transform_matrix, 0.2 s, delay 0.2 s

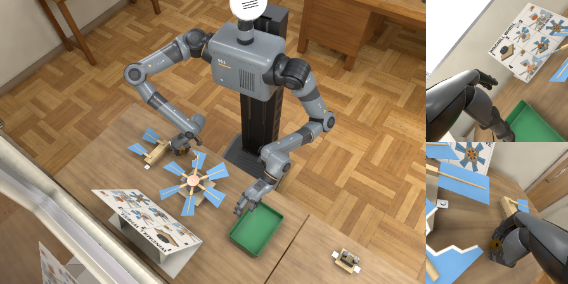R 373 -201 17, 0 0 -100, 65 -76 0, 21, tips 16 28 123, 25 66 124, 6 66 124, -14 43 56. L 526 263 177, 41 3 -91, -86 35 -37, 96, tips 17 13 122, 29 -106 123, 6 -107 125, -13 -41 67. Base. Camera 948 499 1397, -42 -36 -83, -52 85 -10
right matrix: 0.759 0.651 0.001 0.373 0.651 -0.759 -0.001 -0.201 0.000 0.001 -1.000 0.017; gripper: 0.021; thumb: 0.016 0.028 0.123; index: 0.025 0.066 0.124; middle: 0.006 0.066 0.124; ring: -0.014 0.043 0.056
left matrix: -0.311 -0.858 0.408 0.526 -0.935 0.353 0.030 0.263 -0.170 -0.372 -0.913 0.177; gripper: 0.096; thumb: 0.017 0.013 0.122; index: 0.029 -0.106 0.123; middle: 0.006 -0.107 0.125; ring: -0.013 -0.041 0.067
base: 0.000 0.000 0.000

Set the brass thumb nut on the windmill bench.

right matrix: 0.759 0.651 0.001 0.372 0.651 -0.759 -0.001 -0.201 0.000 0.001 -1.000 0.017; gripper: 0.024; thumb: 0.016 0.027 0.123; index: 0.025 0.068 0.124; middle: 0.006 0.067 0.125; ring: -0.013 0.043 0.056
left matrix: -0.346 -0.863 0.368 0.524 -0.924 0.381 0.026 0.230 -0.163 -0.331 -0.929 0.174; gripper: 0.077; thumb: 0.017 -0.001 0.123; index: 0.028 -0.091 0.125; middle: 0.006 -0.092 0.125; ring: -0.013 -0.040 0.067
